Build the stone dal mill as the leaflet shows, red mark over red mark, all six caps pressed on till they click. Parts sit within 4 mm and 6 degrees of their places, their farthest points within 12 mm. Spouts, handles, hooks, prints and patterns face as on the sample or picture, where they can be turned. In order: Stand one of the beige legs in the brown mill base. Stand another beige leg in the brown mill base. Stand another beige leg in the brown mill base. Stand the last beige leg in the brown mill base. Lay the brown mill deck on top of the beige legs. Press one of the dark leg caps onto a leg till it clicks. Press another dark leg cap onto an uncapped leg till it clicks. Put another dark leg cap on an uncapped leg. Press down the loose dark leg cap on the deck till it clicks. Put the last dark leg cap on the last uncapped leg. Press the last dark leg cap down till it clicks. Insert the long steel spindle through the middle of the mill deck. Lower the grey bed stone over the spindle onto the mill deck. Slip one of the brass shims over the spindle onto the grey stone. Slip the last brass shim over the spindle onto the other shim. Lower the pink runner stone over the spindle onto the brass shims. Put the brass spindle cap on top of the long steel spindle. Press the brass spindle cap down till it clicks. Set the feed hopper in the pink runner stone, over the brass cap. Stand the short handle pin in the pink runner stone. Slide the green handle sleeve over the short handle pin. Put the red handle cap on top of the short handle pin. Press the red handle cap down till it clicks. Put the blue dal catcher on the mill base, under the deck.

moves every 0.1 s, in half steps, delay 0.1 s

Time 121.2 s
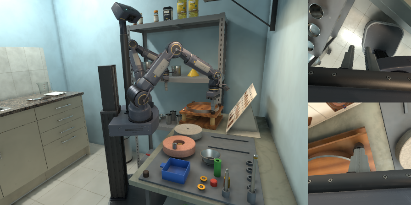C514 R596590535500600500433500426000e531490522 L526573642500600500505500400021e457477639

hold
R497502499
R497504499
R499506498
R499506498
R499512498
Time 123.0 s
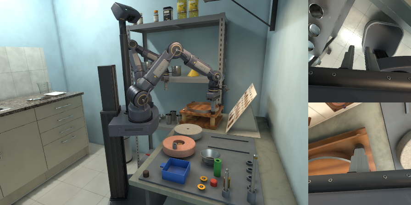C514 R597591535500600500433500426000e531491523 L526573642500600500505500400021e457477639

R495474496
R485458484
R471450469500502500540
R451460446500502500540
R435476428500504500540
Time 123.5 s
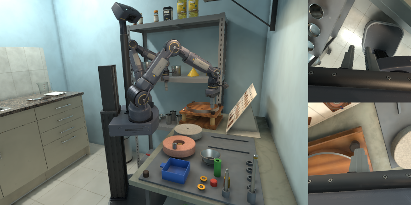C514 R594584532500600500432500426000e527486520 L526573642500600500505500400021e457477639

R423490414500504500540
R422496415500504500500
R421498413
R422500415500504500500
R422502415500504500500
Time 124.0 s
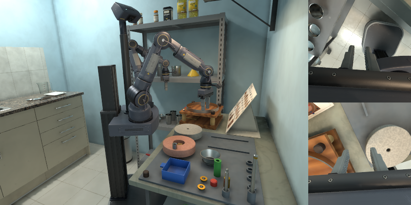C514 R576581512500600500430500428044e512476506 L526573641500600500505500400021e457477639

R421504413500504500500
R422504415
R422506415498504501500
R421508413498504501500
R423510414500504500500
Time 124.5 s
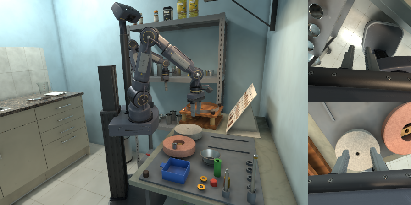C514 R556582490500600500428500431044e496472492 L526573641500600500505500400021e457477639

R423510416500504500500
R423512416498504501500
R422514415498504501500
R425516415
R423518414500504500500
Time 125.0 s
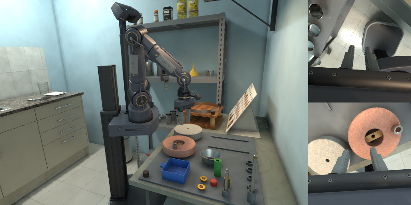C514 R536585468500600500426500433044e481473481 L526573641500600500505500400021e457477639

R423518414
R426520417498504501500
R425522415498504501500
R426524417498504501500
R425524415498504501500
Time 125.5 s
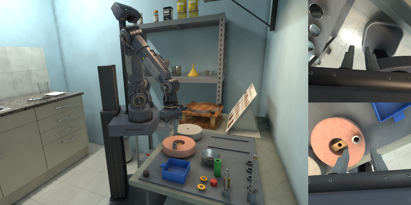C514 R517590446500600500424501436044e477473480 L526573641500600500505500400021e457477639

R426526417498504501500
R427526419
R425528415500502500500
R428530420500502500500
R436534429500504500500
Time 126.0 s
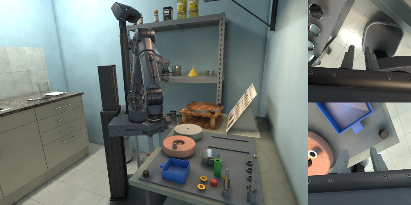C514 R498597425500600500421500438044e493478474 L526573641500600500505500400021e457477639

R448534445
R467530467
R484524486
R495514496
hold
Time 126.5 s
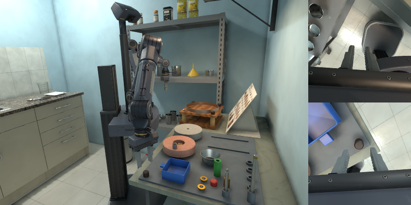C514 R487605412500600501420501439044e499487461 L526573641500600500505500400021e457477639

hold
hold
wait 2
R502498503
hold
hold
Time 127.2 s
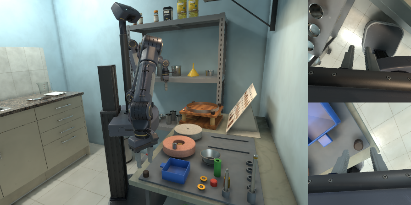C514 R487606413500600500420500439044e499487461 L526573641500600500505500400021e457477639

hold
R499508503
R499518503
R499534503
R499542503498502501500
R502544503
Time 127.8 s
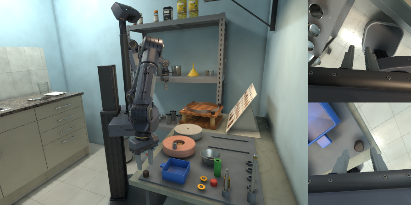C514 R487610413500600500420500439044e500489459 L526573641500600500505500400021e457477639

R501538502
R498528501
R498518501
hold
R500502500
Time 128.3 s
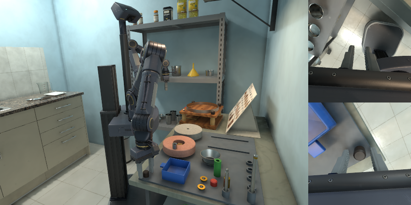C514 R487619413500600500420500440044e502494453 L526573641500600500505500400021e457477639

hold
R498500501500500500460
R499498503500500500460
R499498503500500500460
R498498501500500500460
R498500501500500500472
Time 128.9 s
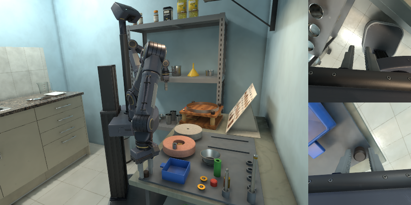C514 R487619413500600500420500440028e502494453 L526573641500600500505500400021e457477639

hold
R500494500
R501484502
R504466510500498500500
R508448523500496500500
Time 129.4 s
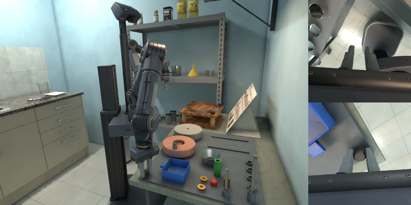C514 R487618413500600500420500440025e502494454 L526573641500600500505500400021e457477639

R519440545500492500500
R531446571500486500500
R540454588500482500500e467442578
R544462598502480499500e456450573
R546468599502480499500e434456561
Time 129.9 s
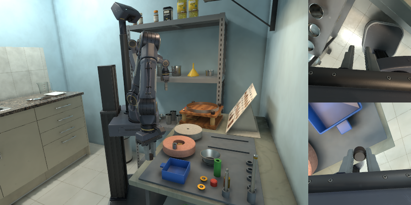C514 R493605427500600499426499433025e496480470 L526573641500600500505500400021e457477639

R549470599502480499500e406466546
R552472600500480500500
R551474603501480502500
R552474600500480500500
R550476596500480500500
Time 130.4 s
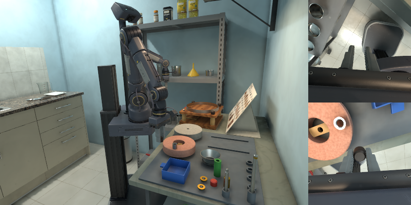C514 R506597453500600500439500421025e472474479 L526573641500600500505500400021e457477639

R552476600500480500500
R551480598500482500500
R552482600502480499500
R550482601503480501500
R552482604503480501500
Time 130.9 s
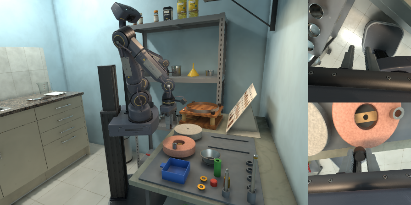C514 R520592478500600499454499411025e468474477 L526573641500600500505500400021e457477639

R552484604502480499500
R550486604502480499500
R548486605503480501500
R546486606503480501500
R547484607502480499500
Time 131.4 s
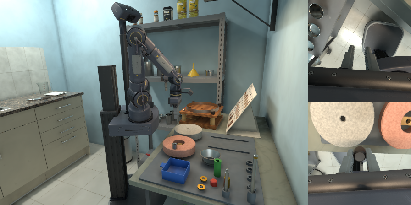C514 R532588504500600499471499404025e483472484 L526573641500600500505500400021e457477639

R546484609502480499500
R544484610503480501500
R539486606503480501500
R536484608502480499500
R533484607500480500500
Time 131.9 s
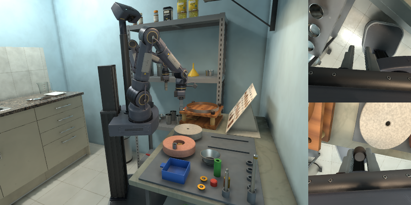C514 R544584532500600500489500401025e498472498 L526573641500600500505500400021e457477639

R531482608500480500500
R526488597503482501500
R520496580502486499500
R513506558502490499500
R507514533502494499500
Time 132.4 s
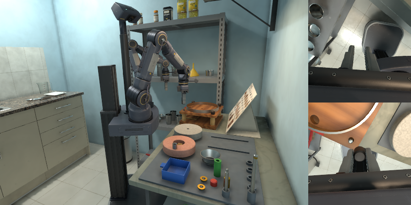C514 R551581557500600499505499400025e508475513 L526573642500600500505500400021e457477639

R503514512
hold
hold
hold
hold
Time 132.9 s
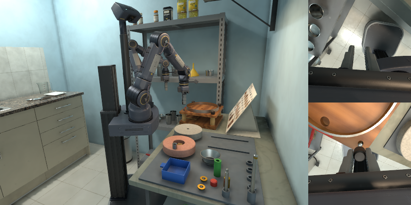C514 R553583562500600500508500400025e511476517 L526573642500600500505500400021e457477639

hold
R495500496
hold
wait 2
R499506498
R499516498
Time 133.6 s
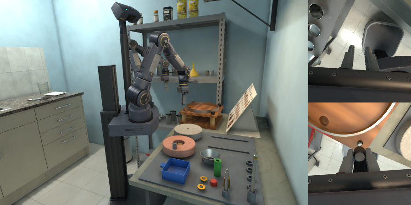C514 R552584562500600500508500400025e510476516 L526573642500600500505500400021e457477639

R499528498
R499532498
R499528498
R499520498
R499514498
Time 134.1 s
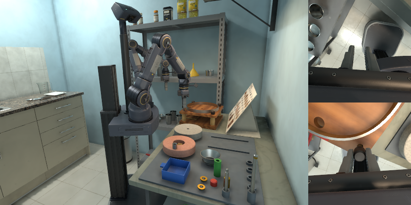C514 R553590562500600500508500400025e513478519 L526573642500600500505500400021e457477639

R498514497
R499512498
R499514498
R497514499
R496512498
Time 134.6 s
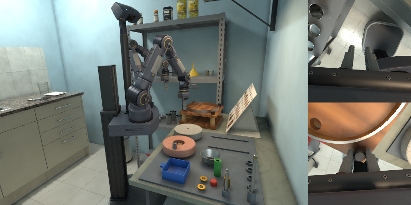C514 R553594562500600500508500400025e515479521 L526573642500600500505500400021e457477639

hold
R499500498
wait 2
R499500498500498500510
R499500498500500500508
R499500498500500500500
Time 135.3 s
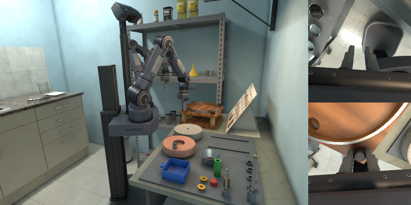C514 R552596562500600500508500400025e516480522 L526573642500600500505500400021e457477639

hold
hold
hold
R497496499
R497492499
R497482499
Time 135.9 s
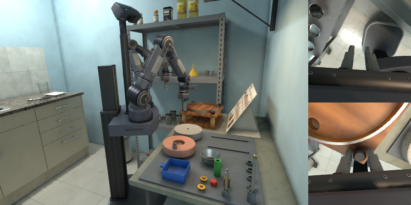C514 R552595562500600500508500400033e516480522 L526573642500600500505500400021e457477639

R499474498
R498474497
R496480498
R494486499
hold
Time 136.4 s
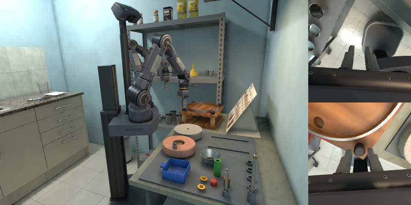C514 R552590562500600500508500400033e514478519 L526573642500600500505500400021e457477639

hold
R499500498500500500467
hold
hold
hold
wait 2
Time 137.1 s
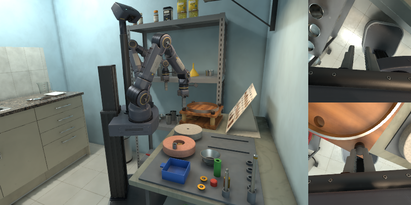C514 R552590562500600500508500400006e513478519 L526573642500600500505500400021e457477639

hold
R499502498
R499504498
R498506497
R496506498
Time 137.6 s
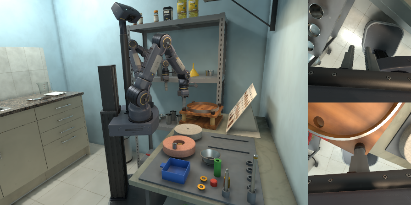C514 R552591562500600500508500400000e514478519 L526573642500600500505500400021e457477639

R497508499
R497512499
R499520498
R499526498
R498526497
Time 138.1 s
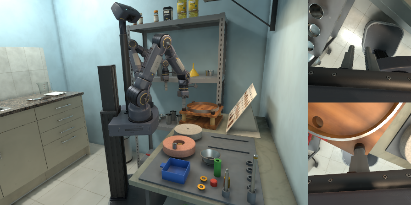C514 R552591562500600500508500400000e514478520 L526573641500600500505500400021e457476639

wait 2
R498520497
R498512497
R498506497
R498498497
R498488497
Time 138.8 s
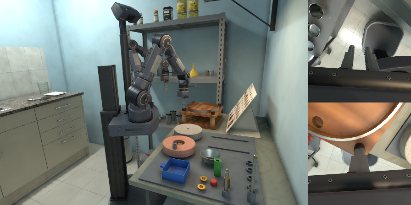C514 R552591562500600500508500400000e514478520 L526573642500600500505500400021e457477639

R498476494
R500458481501502497500
R504450462501504497530
R507458429500504496500
R512474404500506493500
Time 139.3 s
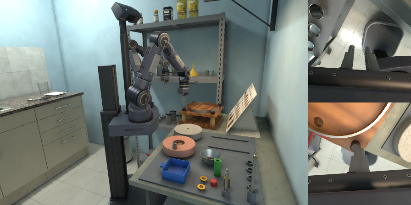C514 R553584558501600500507500400000e510476514 L526573642500600500505500400021e457477639

R514484389500508493500
R515488386500508493500
R515490386500508493500
R515490386500508493500
R514490384499508491500
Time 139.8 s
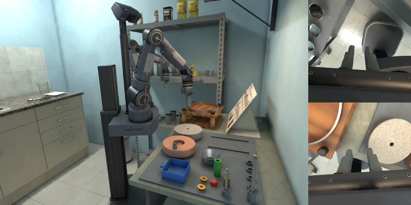C514 R557580531507600500501500400030e500473498 L526573641500600500505500400021e457477639

R513488387499508491500
R514488389497508492500
R514490389498510494500
R515490386498510494500
R516488383499508491500
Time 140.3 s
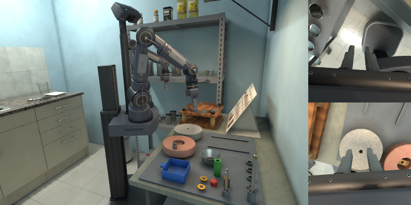C514 R561577502514599499493500400030e491473486 L526573641500600500505500400021e457477639

R514488389499508491500
R516490388497508492500
R515490386497508492500
R516490388497508492500
R515488386497510492500
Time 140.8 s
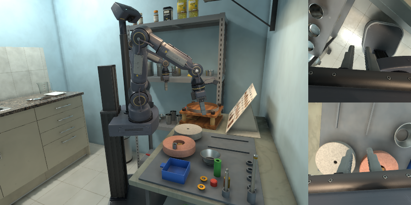C514 R565574473520598497486500401030e488474482 L526573641500600500505500400021e457477639

R514488389497508492500
R513488387497508492500
R515490386497508492500
R514490389497508492500
R514488389497510492500
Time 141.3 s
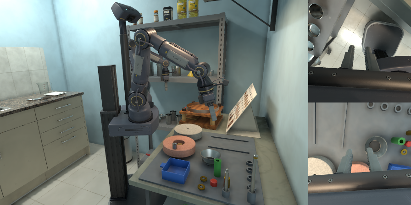C514 R569572443526596494479500402030e494476478 L526573641500600500505500400021e457477639

R515488386497510492500
R515488386497508492500
R514488389497508492500
R513488387497508492500
R514488384497508492500
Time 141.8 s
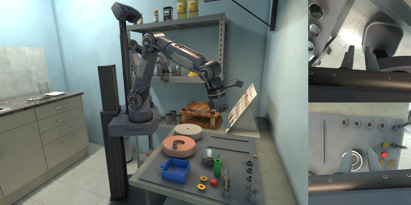C514 R573569414532594491471500404030e503482470 L526573641500600500505500400021e457477639

R513488387497508492500
R513488387497510492500
R514490392497510492500
R513494402496508493500
R510502423496504493500
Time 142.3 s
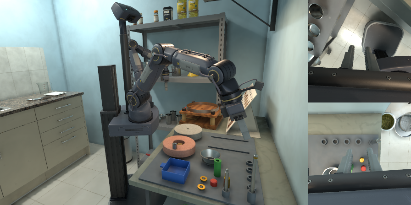C514 R577567384537592487464501407030e513498456 L526573641500600500505500400021e457477639

R505510452497504495500
R501514476
R500508493
hold
hold
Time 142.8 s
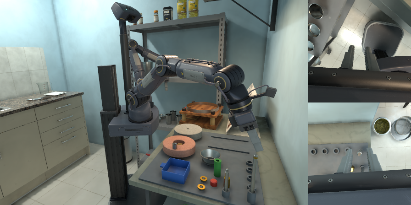C514 R579570373539591484461500408030e516508449 L526573641500600500505500400021e457477639

hold
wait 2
R499496506
hold
hold
R497498502
